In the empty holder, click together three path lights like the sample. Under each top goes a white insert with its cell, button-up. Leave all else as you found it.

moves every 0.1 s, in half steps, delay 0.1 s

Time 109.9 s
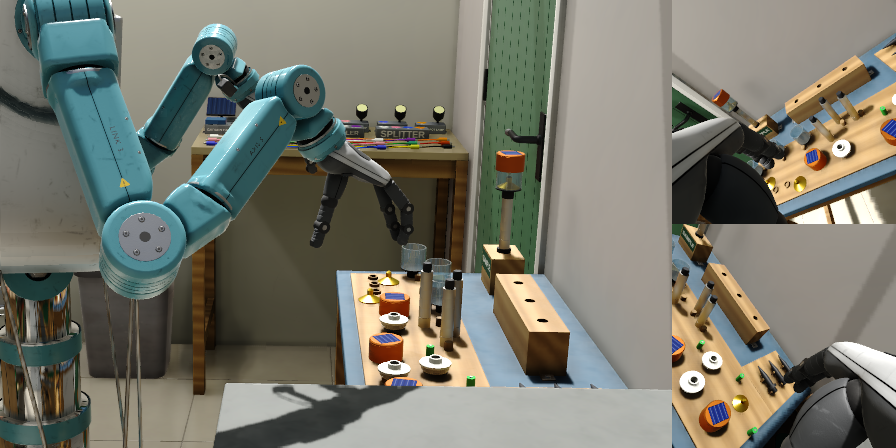C516 R512598581500600500595500532096t515488623i521606624m504606625e448588527 L480594670500600500405500468096t515512623i521394624m504394625e413598683

hold
B503501498
B510504494
B521509487
B531513481
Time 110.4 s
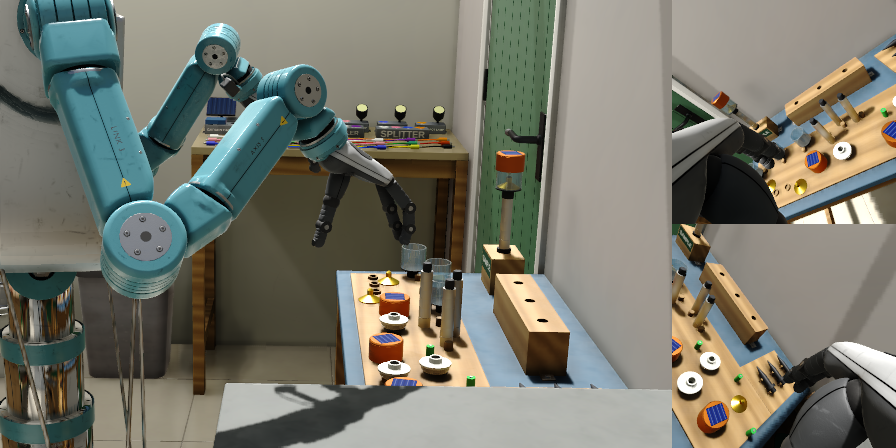C516 R513597581500600500595500531096t515488623i521606624m504606625e449588528 L483593670500600500405500469096t515512623i521394624m504394625e415598684

B540517476
B548519472
B554521468
B558523465
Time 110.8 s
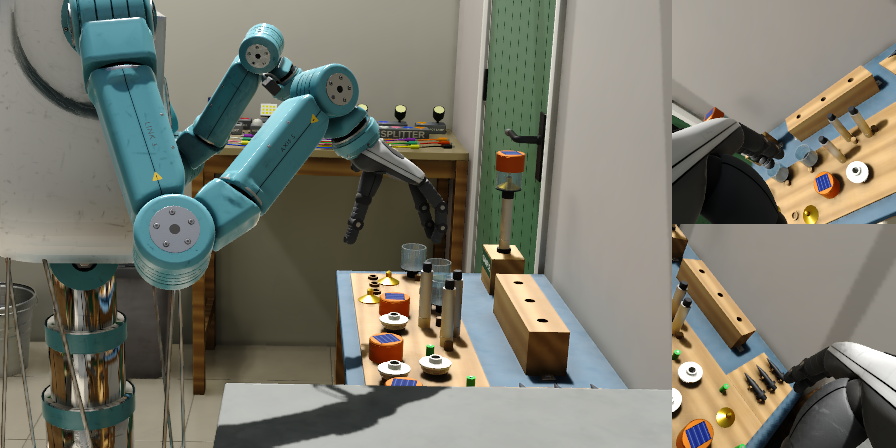C516 R525597585500600500597500524096t515488623i521606624m504606625e456589536 L502593676500600500403500476096t515512623i521394624m504394625e433598694

B560524463
B561524463
B559523464
B556521466
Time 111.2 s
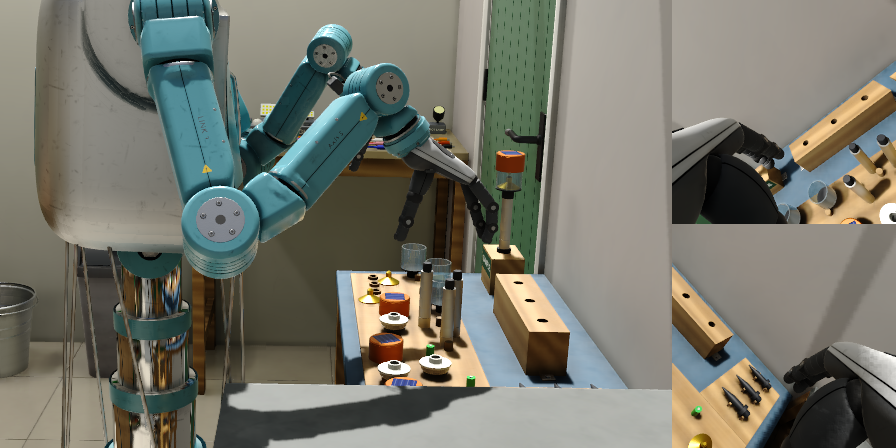C516 R543598589500600500599500513096t515488623i521606624m504606625e469589547 L531594682500600500401500487096t515512623i521394624m504394625e463598707

B550519469
B544517473
B536515478
B526511484
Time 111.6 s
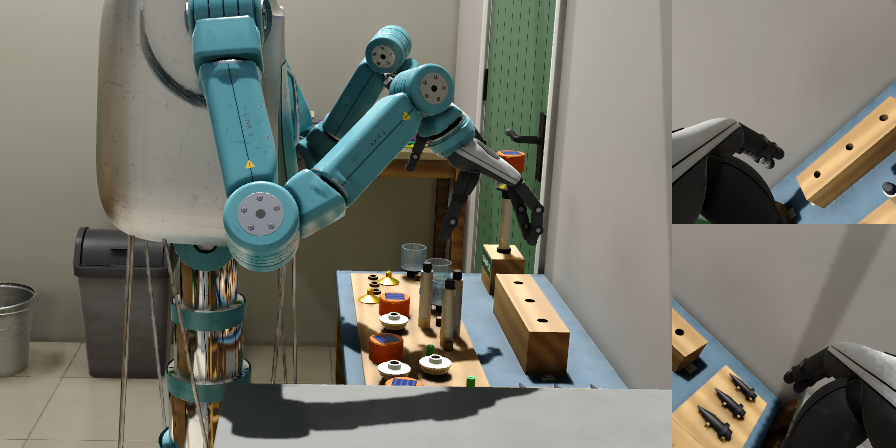C516 R558598589500600500600500504096t515488623i521606624m504606625e480589555 L554594684500600500400500496096t515512623i521394624m504394625e491598715

B516507490
hold
hold
hold
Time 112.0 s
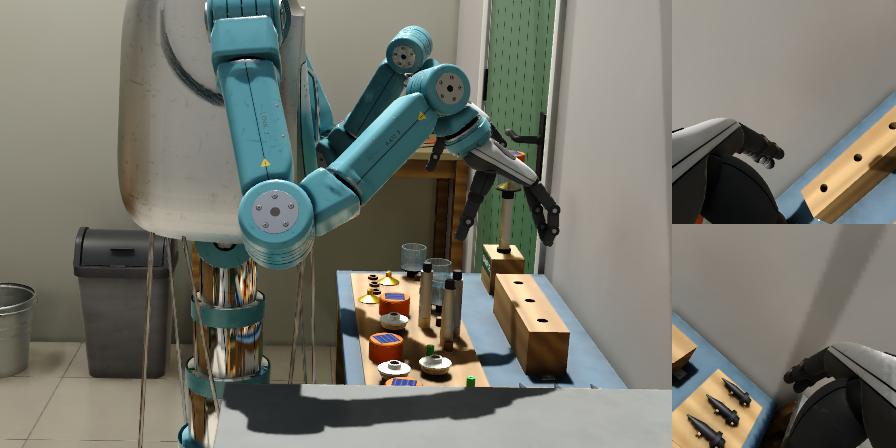C516 R562598590500600500600500501096t515488623i521606624m504606625e485588558 L560594684500600500400500499096t515512623i521394624m504394625e500598718

hold
hold
hold
hold
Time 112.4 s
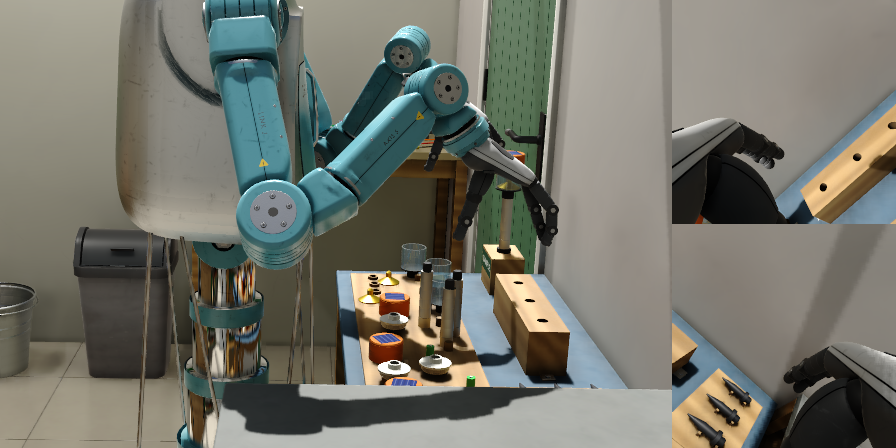C516 R562598590500600500600500501096t515488623i521606624m504606625e484588558 L560594684500600500400500499096t515512623i521394624m504394625e500598718

E502501
E514509
E530519
E538524
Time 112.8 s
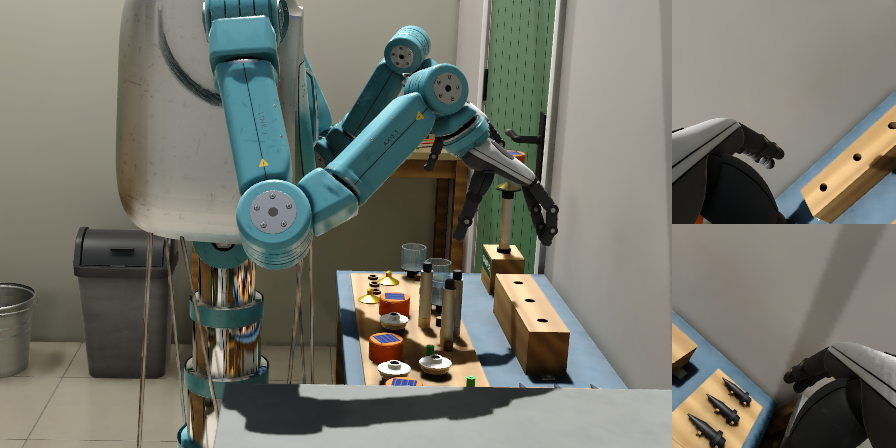C516 R562598590500600500600500501096t515488623i521606624m504606625e485588558 L560594684500600500400500499096t515512623i521394624m504394625e500598718

E530519
hold
hold
hold
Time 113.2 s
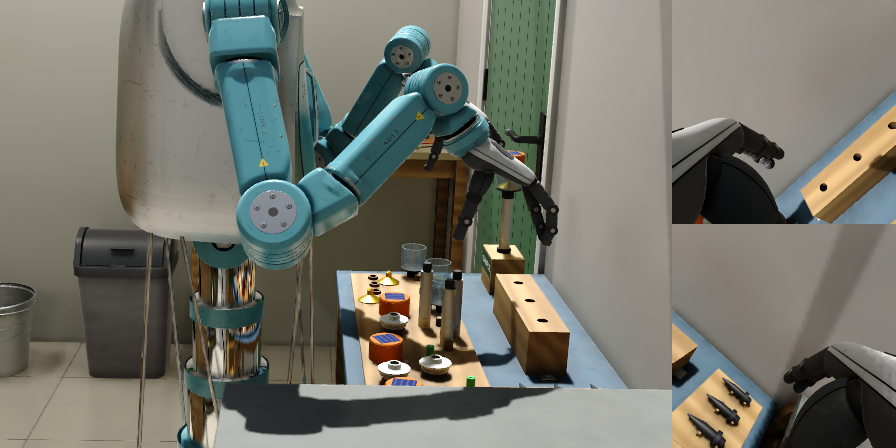C516 R562598590500600500600500501096t515488623i521606624m504606625e485588558 L560594684500600500400500499096t515512623i521394624m504394625e500598718

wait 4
Li499500500m500507500
Li497500500m500533494
Li495500500m501556473
Li495500500m502552456
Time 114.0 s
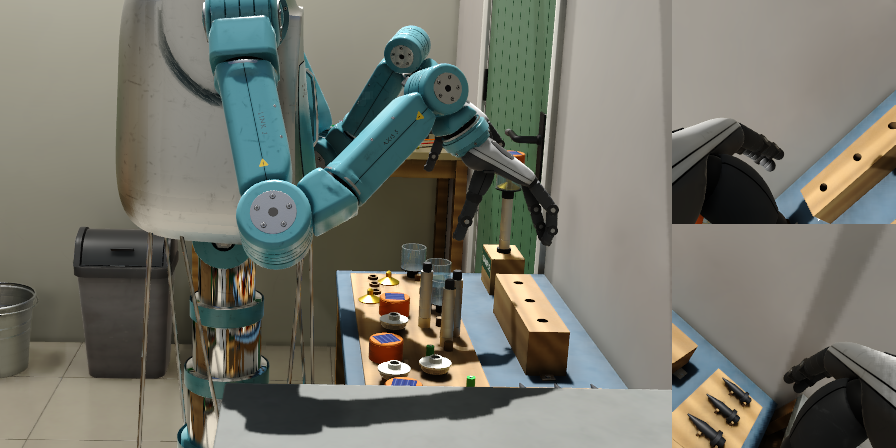C516 R562598590500600500600500501096t515488623i521606624m504606625e485588558 L560594684500600500400500499096t515512623i520394624m504404625e500598718

Lm503530460
Lm502509476
Lm500503492
Lm500501494
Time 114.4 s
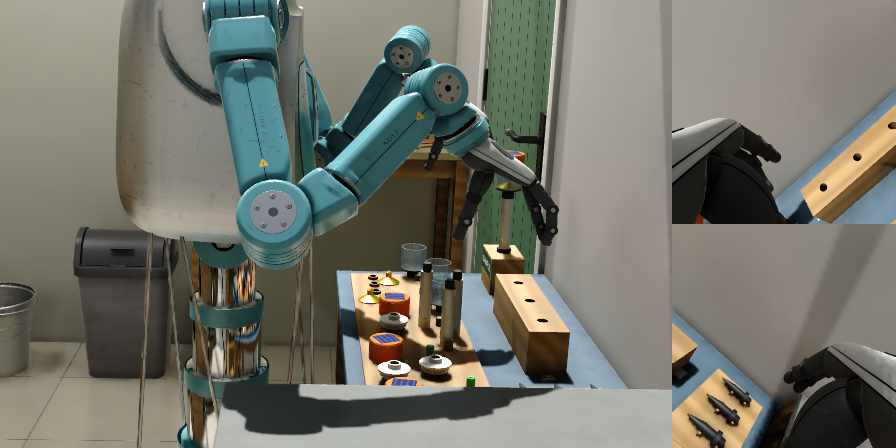C516 R562598590500600500600500501096t515488623i521606624m504606625e485588558 L560594684500600500400500499072t515512623i515395624m506456580e500598718

Lm500500496
Rm500499500
Ri498500500m500488501
Ri496500500m500457488
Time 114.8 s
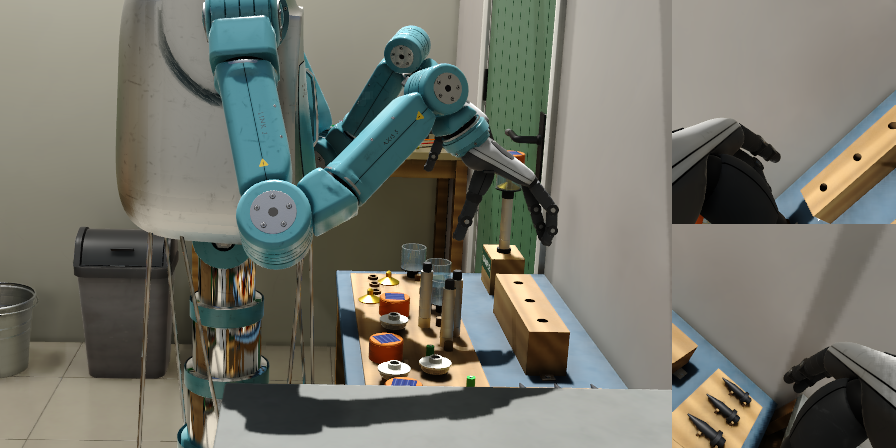C516 R562598590500600500600500501096t515488623i521606624m504606625e485588558 L560594684500600500400500499072t515512623i515395624m506456575e500598718

Ri495500500m501442464
Rm502454454
Ri498500500m502478464
hold
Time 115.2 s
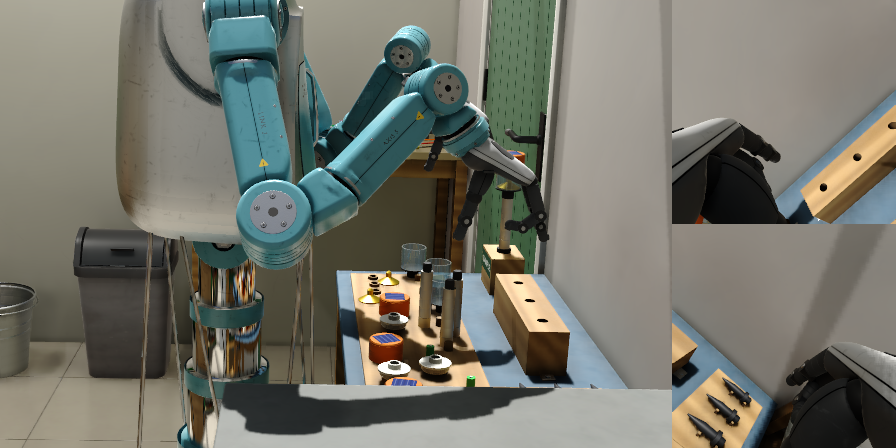C516 R562598590500600500600500501077t515488623i517605624m505555604e485588558 L560594684500600500400500499072t515512623i515395624m506456574e500598718

Rm501498493
Rm500500495
hold
hold
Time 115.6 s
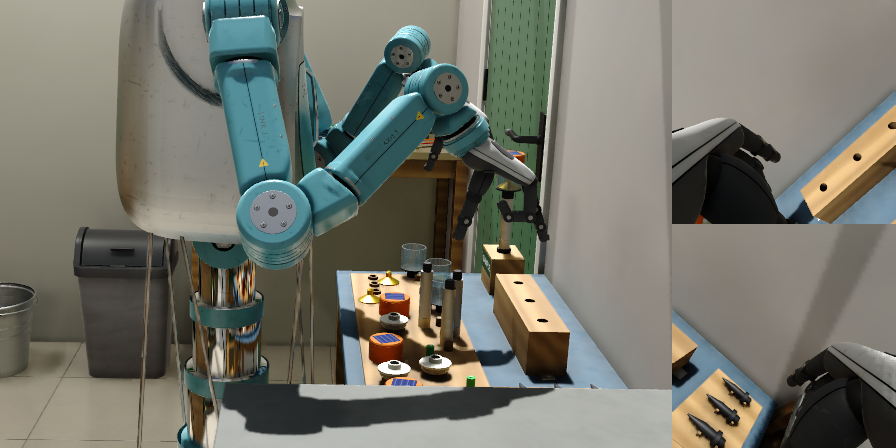C516 R562598590500600500600500501072t515488623i516605624m506543576e485588558 L560594684500600500400500499072t515512623i515395624m506456574e500598718

hold
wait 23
R504512498502500500500 L506502510500504498500
R508526498506500498500t500503501i499498501 L512506522500510498500
R512546496510500496500t500508501i499492501 L520514540500516496500e497502564
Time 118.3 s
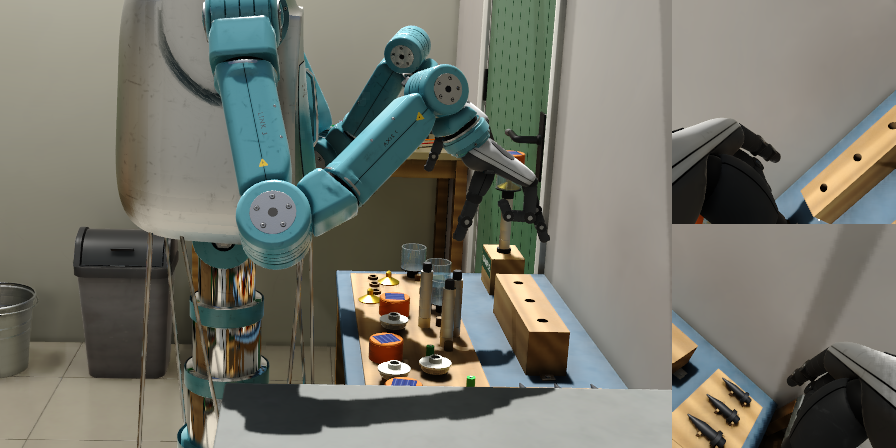C516 R562599589500600501600500501072t515488623i516605624m506544574e484589558 L560594684500600500400500500072t515512623i515395624m506456574e500598718

R516564494512498494500t500511501i500489501 L527520554500522492500e499496602
R520582494516498494500t500511501i500487501 L533526568498528490500e489490620
R524594492518498494500t500512500i500487500 L533528576496534492500
R526602492520500492500t500512500i500487500 L521524578496536492500
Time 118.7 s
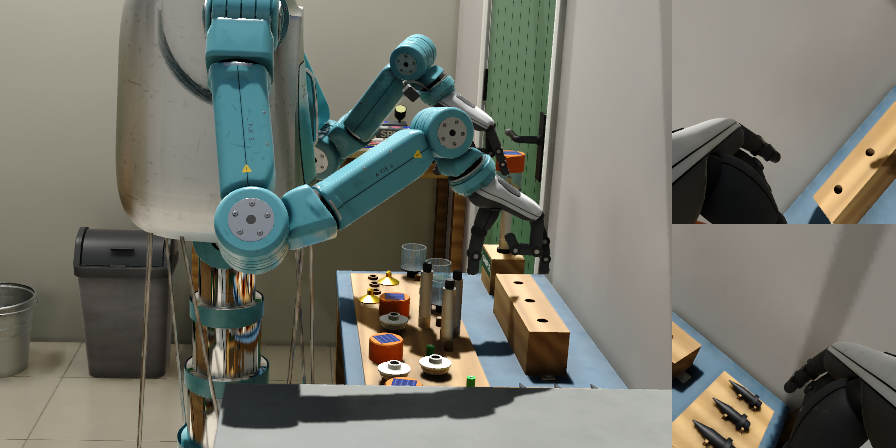C516 R565609589503600508600497502058t515497624i515596625m506544574e476592561 L565597693504600500401504513072t515512623i515395624m506456574e499597737

R528602492520500492500t500511500i500488500 L507514578496536490500
R528600492518500492500t500512500i500489500 L487504576496534490500
R528598492518500492500t500511500i500495500 L471494572496534490500
R524586494516500494500t500503500i500499500 L453482567494534490500
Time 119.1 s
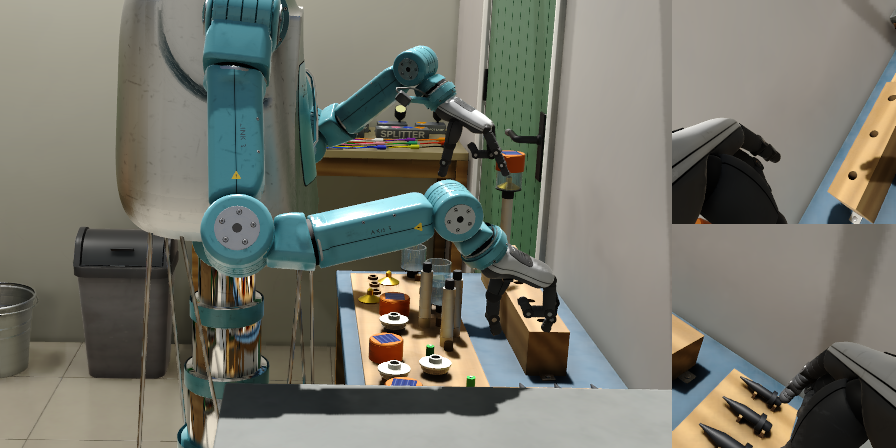C516 R572633588508597524600492502035t515512625i515579625m506544574e473595565 L568601712511599495409512541072t515512623i515395624m506456574e489594756

R520570494514500494500t500504499i500492499m500500499 L441476567494534492500
R514548496t500499500i500498500m500499500 L433472565494536492500
R506532498504502498500t500503500i500496500 L433472561494534494500e425462549
R502516500t501513498i501489498m500500498 L441474553494530494500
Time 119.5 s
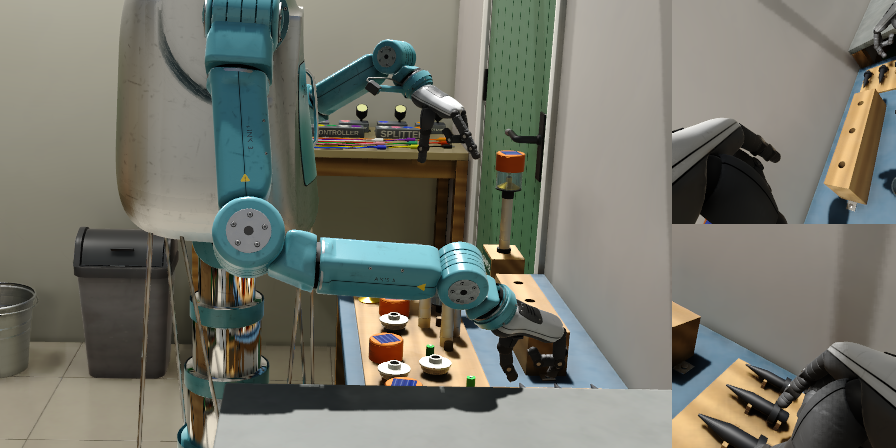C516 R576648587511594534599488501025t515518624i515572625m506544574e476595567 L557596726516598488424520562072t515512623i515395624m506456574e473586773

Rt500502500i500499500m500501500 L451480543494524496500
Ri500503500 L466488532496518498500
Rm500500502 L478494522498512500500
L490498512
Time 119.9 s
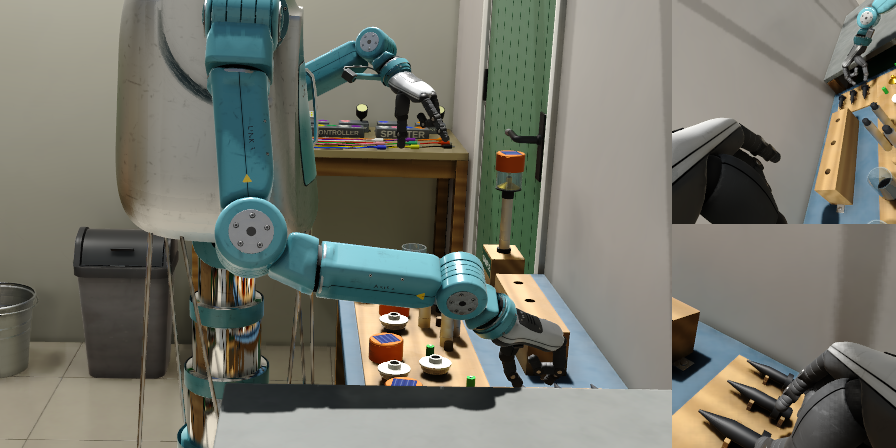C516 R576650587512593534599488500017t516524624i516568625m506544573e476596568 L547591735518597481436526573072t515512623i515395624m506456574e462581777

hold
hold
L500500498
hold
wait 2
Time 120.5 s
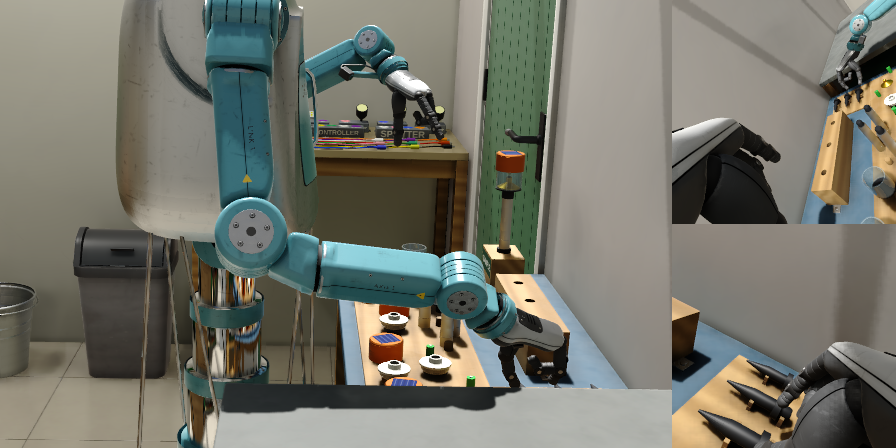C516 R576650587512593534599488500024t515520624i516574625m506543575e476596568 L545591737517597480439526575072t515512623i515395624m506456574e461580778

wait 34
R500510500500498500500
R498520502500496500500
R498530500
R500534500t500504500i500498500
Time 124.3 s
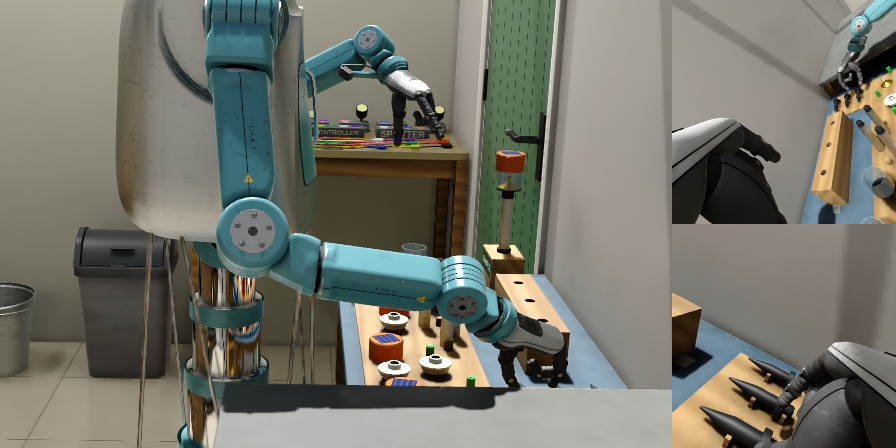C516 R576652587511593534599488501024t515520624i516574625m506543575e477596568 L545591737517597480439526575072t515512623i515395624m506456574e461580778

R500530502t500506500i500496500
R500522500
R500512500t500505500i500496500
Rt500501500i500496500
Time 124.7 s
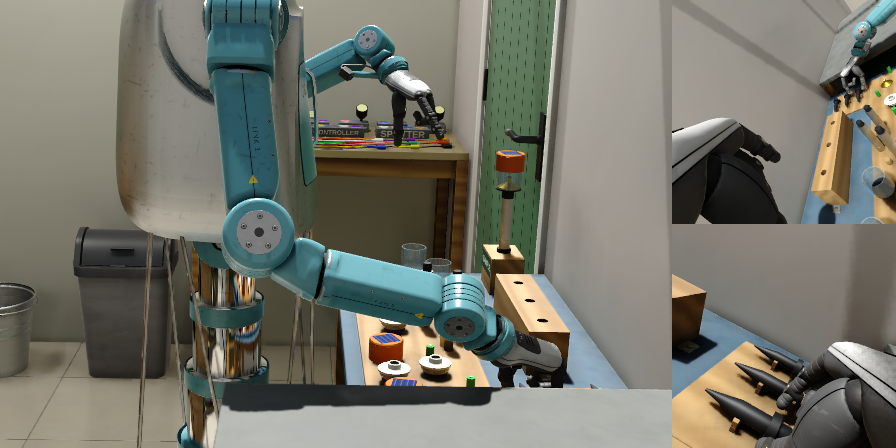C516 R576659587511593534599488502018t515524624i516571625m506543575e478596569 L545591737517597480439526575072t515512623i515395624m506456574e461580778

Rt500499500
Ri500496500
Ri499496500
hold
